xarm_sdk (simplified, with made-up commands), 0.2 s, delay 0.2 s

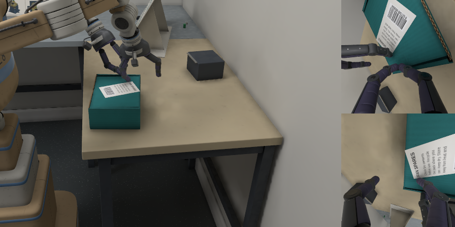R 526 -4 101, 25 28 -93, -96 16 -22, 85, tips 0 -51 146, 0 50 147. L 459 46 98, 50 -36 -79, -64 46 -62, 0, tips 0 8 146, 0 -6 146. Base. Camera 408 -1116 636, 16 84 -52, 99 -16 5
right.set_servo_cartesian([525.8, -4.4, 100.6, -166.9, 18.0, -95.4])
right.set_gripper_position(574)
right.move_thumb(0.0, -51.2, 146.0)
right.move_index(0.0, 50.5, 146.7)
left.set_servo_cartesian([459.1, 46.1, 98.0, -142.0, 0.3, -125.7])
left.set_gripper_position(0)
left.move_thumb(0.0, 7.8, 145.5)
left.move_index(0.0, -5.7, 146.0)
base.move(0.0, 0.0, 0.0)

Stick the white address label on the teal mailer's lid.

right.set_servo_cartesian([526.0, -3.8, 100.5, -166.8, 18.0, -95.4])
right.move_thumb(0.0, -51.6, 145.8)
right.move_index(0.0, 50.7, 146.8)
left.set_servo_cartesian([458.7, 45.7, 89.1, -141.9, 0.3, -125.8])
left.move_thumb(0.0, 5.3, 144.9)
left.move_index(0.0, -2.8, 144.5)
base.move(0.1, -0.1, 0.0)
